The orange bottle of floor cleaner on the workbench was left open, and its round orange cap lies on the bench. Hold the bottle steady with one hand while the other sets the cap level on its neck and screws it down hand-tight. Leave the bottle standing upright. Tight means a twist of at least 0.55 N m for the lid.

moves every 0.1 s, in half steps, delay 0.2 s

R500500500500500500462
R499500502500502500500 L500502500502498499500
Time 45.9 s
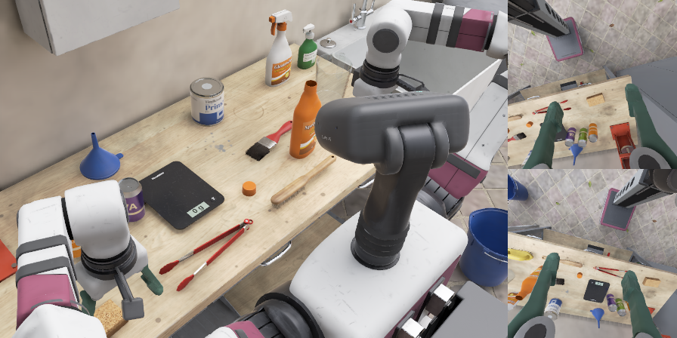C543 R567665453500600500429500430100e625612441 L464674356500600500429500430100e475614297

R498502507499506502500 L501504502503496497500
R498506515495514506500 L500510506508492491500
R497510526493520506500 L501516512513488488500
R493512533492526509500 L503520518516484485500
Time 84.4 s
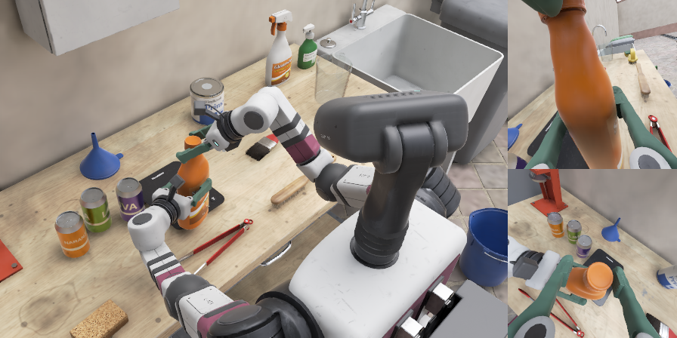C543 R474704482427565522530500596061e559707460 L478732485541516590591498459058e484709384

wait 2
R503498495500500500460
R501498496500500500460
R501498498500500500460
hold
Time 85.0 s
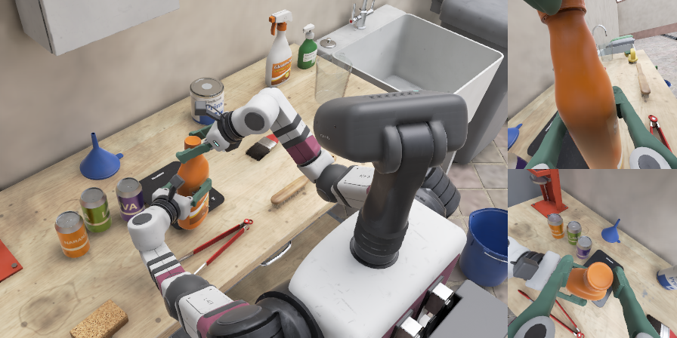C543 R474704482427564522530500596061e559708460 L478732485541516590591498459058e484709384

R503496497500500500460
R503496495500500500465
hold
hold
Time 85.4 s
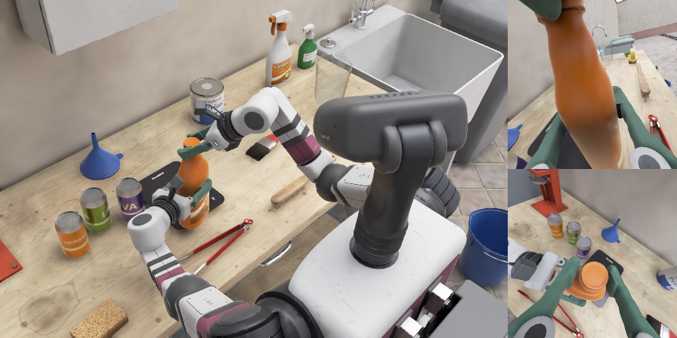C543 R474704482427565522530500596038e559707460 L478732485541516590591498459058e484709384

R503498495
hold
hold
hold
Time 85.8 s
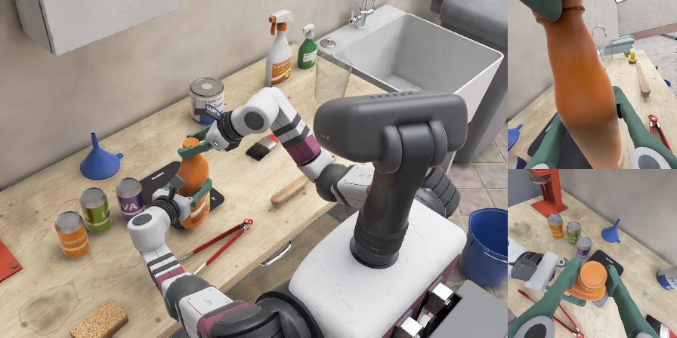C543 R474704482427565522530500596037e559707460 L478732485541516590591498459058e484709384

R503498497500516500500
R503498497500530500500
R503498497500524500500
hold
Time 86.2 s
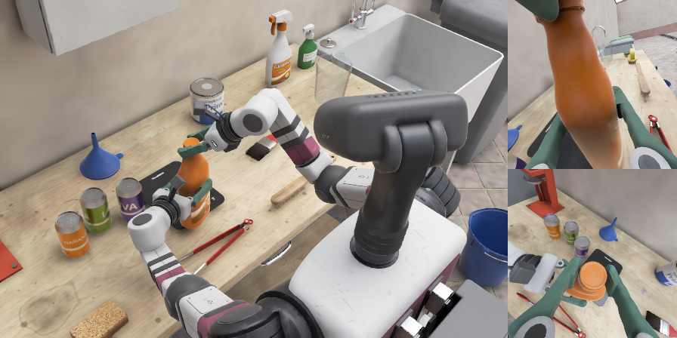C543 R474704483429564528537500593036e558708459 L479732485541515590591499458058e484709384

hold
hold
R506500498500514500500
R505498496500524500500
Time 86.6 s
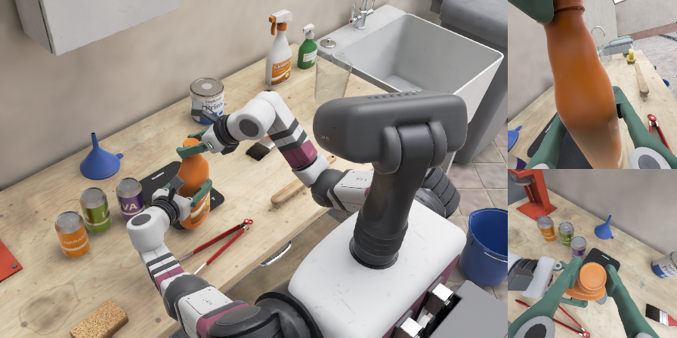C543 R474704483431564532542500591035e556709457 L478732484542516589590499457058e484709384

R503498495500520500500
hold
hold
hold
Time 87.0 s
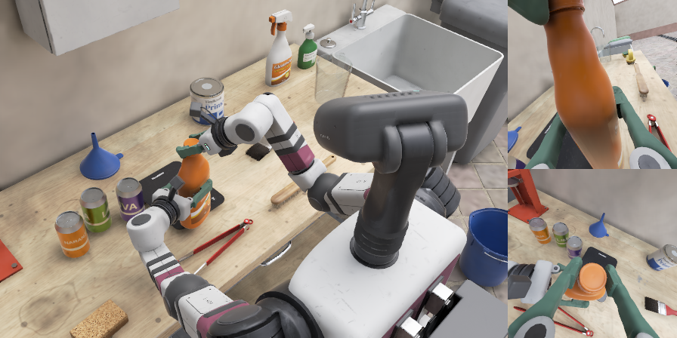C543 R474704483434564539551500586035e554710455 L479731484543515589590499457058e484709385

L499496504498494499537
hold
hold
hold
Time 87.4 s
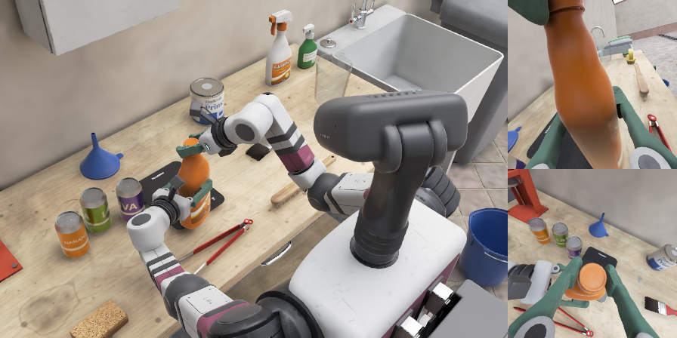C543 R474704483434564539551500586035e554710455 L479732484543515589590499457058e484709384

hold
L499504498
hold
hold
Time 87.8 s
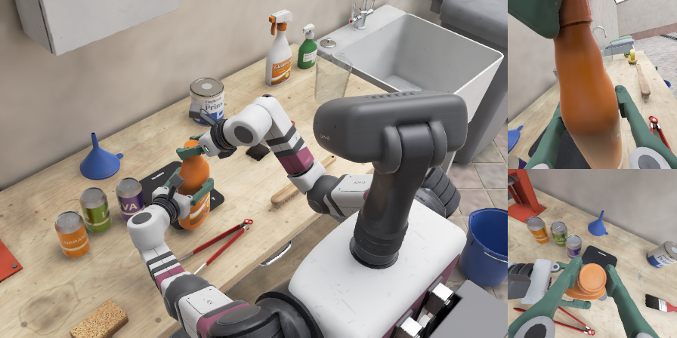C543 R474705483435565540553500585035e554711454 L478731485541516590591498459075e484709385

hold
hold
hold
L500498492
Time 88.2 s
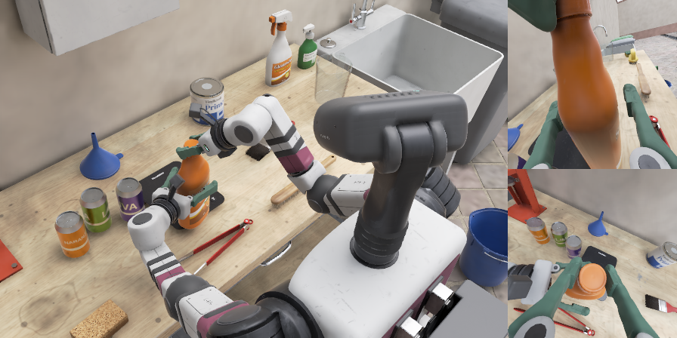C543 R474704483435565540553500585035e554710454 L478731485541516590591498459095e484709384

L495496483
L489492470
L484490459
L478488448
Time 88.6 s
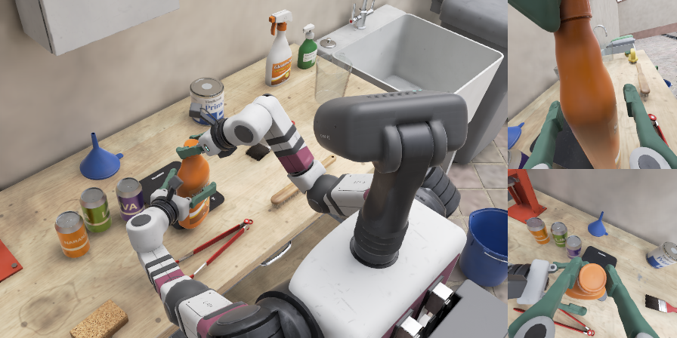C543 R474704483435564540553500585035e554710454 L477731483541516590591498459095e484711383

R503494497 L477488442
R508492500 L482488445
R512492507 L486490452
R521490515 L490492467
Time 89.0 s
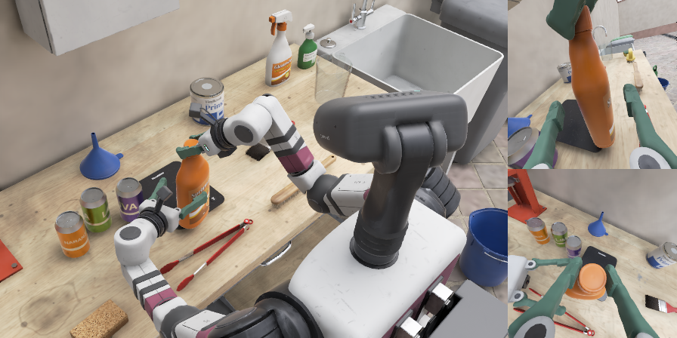C543 R474704483435564540553500585035e554710454 L472729472540516590591498460095e483718374

R528490523502502499500 L494496481
R536490531 L499496490
R543490539500502500500
R551492545500504500500
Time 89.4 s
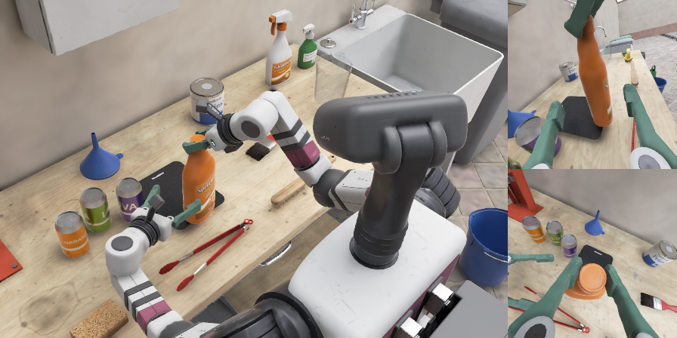C543 R478704487435564541553500585035e557709458 L469728466540516590591498459095e482721368

R557490550
R562492553502504499500
R563494557502504499500
R563494557500504500500
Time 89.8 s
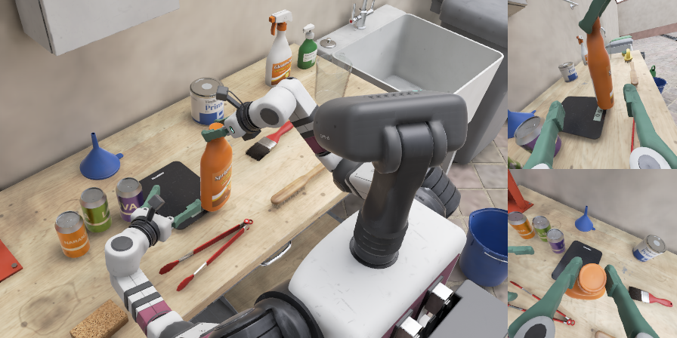C543 R489703499436565542555500584035e569705466 L469728466541516590591498459095e482721367

R563494557500504500500 L501498498
R561494557502504499500
R561494557502504499500
R563492557500504500500
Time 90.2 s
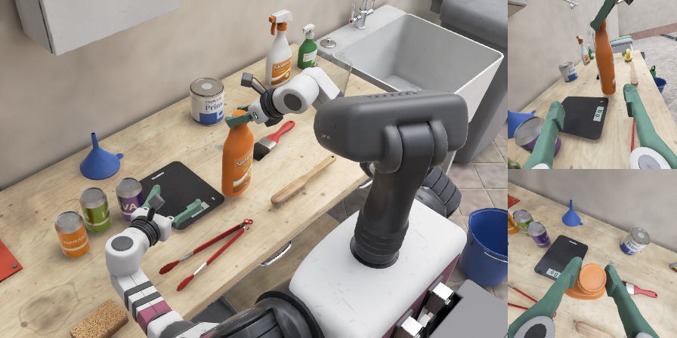C543 R503703512437565543557501582035e584700472 L470728466541516590591498459095e482721367

R563494557500504500500
R561494557502504499500
R561494557502504499500
R561492557502506499500
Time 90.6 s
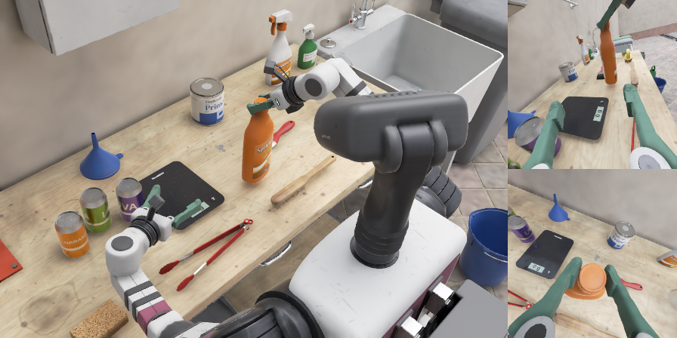C543 R516703526438565545559501581035e596694474 L470728466541516590591498459095e482721367

R561492557
R563494557502504499500
R563492557500504500500
R560492553500506500500
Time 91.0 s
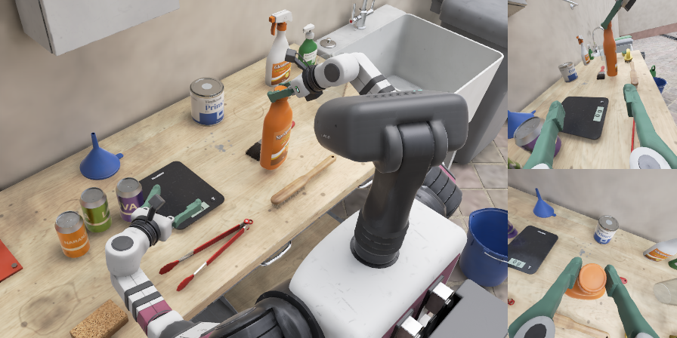C543 R529703540440565547561500579035e603688475 L470728466541516590591498459095e482721367

R555492551
R549490546502504499500
R542492538502504499500
R535494527
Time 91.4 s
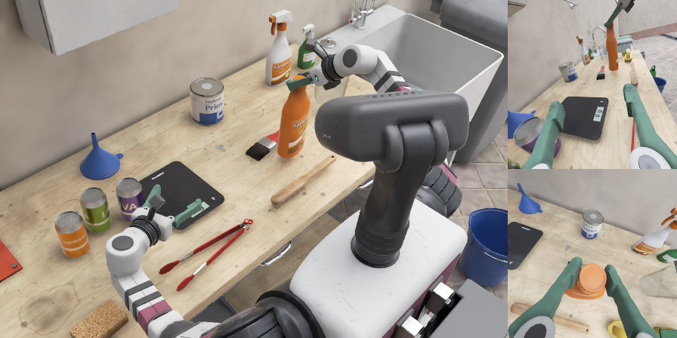C543 R542703553441565548563501577035e604684476 L470728466541516590591498459095e482721367

R527496521502502499500
R519500513502502499500
R512508505
R506512498
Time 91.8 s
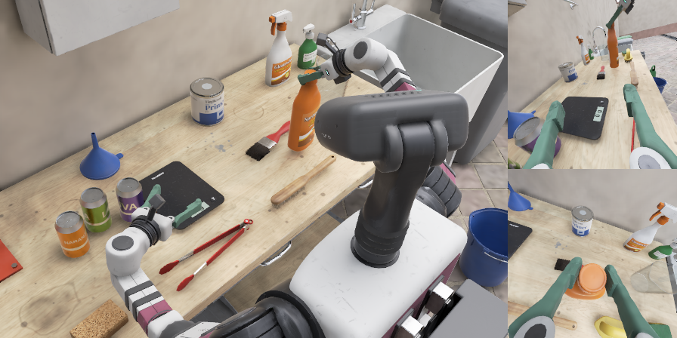C543 R549703560442565550565500576035e602681478 L470728466541516590591498459095e482721367

R501514496
R500512494
R500510494
R502508493
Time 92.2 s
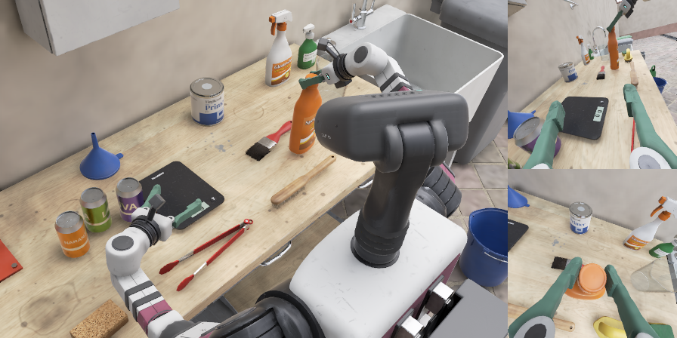C543 R550708561442565550565500576035e601682478 L470728466541516590591498459095e482721367

R502506493
R500502494
hold
hold
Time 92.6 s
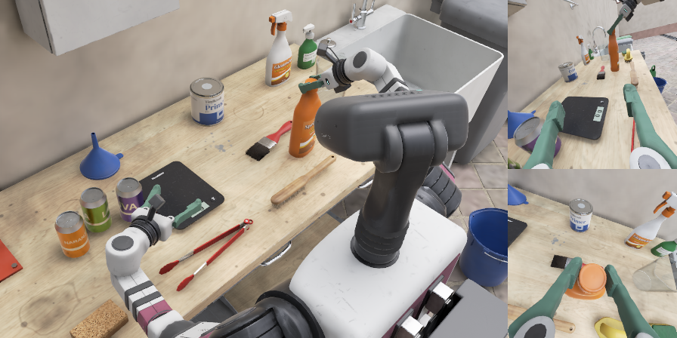C543 R550711561442565550565500576035e601684477 L470728466541516590591498459095e482721367

R501496496
hold
hold
hold
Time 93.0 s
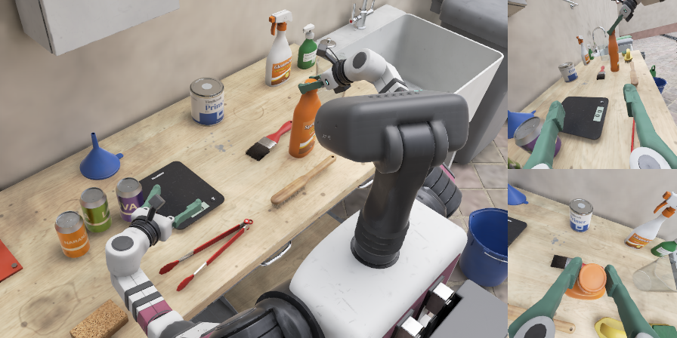C543 R550711561442564550565500576035e601684477 L470728466541516590591498459095e482721367

hold
L497500497
hold
hold
